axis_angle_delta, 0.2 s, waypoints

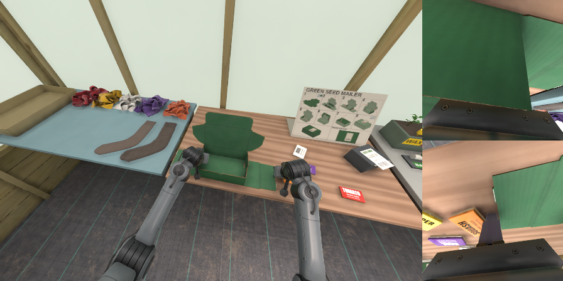R 624 -311 18, 40 -10 -91, 16 99 -4, 0. L 708 82 24, 58 -9 -81, 15 99 -1, 7. Base. Camera 240 5 672, 68 4 -74, 6 -100 0

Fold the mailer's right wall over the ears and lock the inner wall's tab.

right position: -0.1 0.3 -0.4; rotation: -0.88 0.02 0.47 0.1; gripper: 0.0
left position: -0.4 -0.2 -1.6; rotation: 0.91 -0.17 -0.39 0.3; gripper: 0.0
